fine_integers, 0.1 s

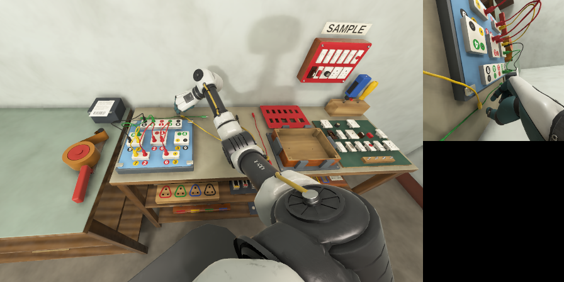R 658 -340 57, 55 -3 -84, 6 100 0, 6, tips 15 32 124, 15 64 126, 7 44 74, -10 40 66, -22 39 59. Base. Head -38 46. Camera 96 -54 578, 48 -42 -77, -61 -79 5
65816,-33979,5654,739,25607,-222,648,1486,3227,12435,1503,6386,12568,662,4366,7419,-1012,4015,6583,-2161,3929,5949,0,0,0,-6623,8060

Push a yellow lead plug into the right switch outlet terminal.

66117,-33970,6223,736,25607,-237,515,1491,3224,12432,1497,6234,12565,658,4377,7359,-1015,4031,6588,-2107,3928,5958,7,-4,-4,-6621,8060
